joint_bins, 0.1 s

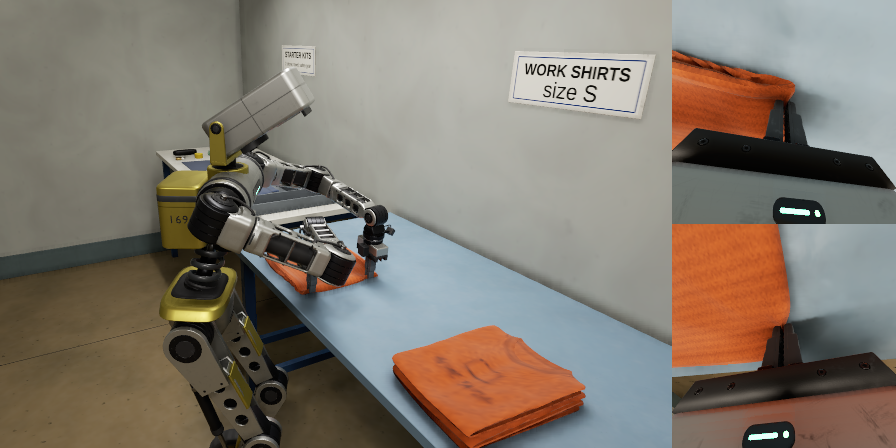R joints 64 -7 -97 96 -115 84 75, 248 136 19, -5 9 -99, 49 -86 -11, 3. L joints 68 48 -86 96 72 -84 -100, 436 243 19, -5 8 -100, 50 -86 -9, 4. Torso joints 415. Base. Camera 293 -1222 724, 2 94 -34, 100 -1 2

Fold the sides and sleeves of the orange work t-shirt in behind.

128 128 128 128 128 128 128 0 128 128 128 128 128 128 128 0 128 128 128 128
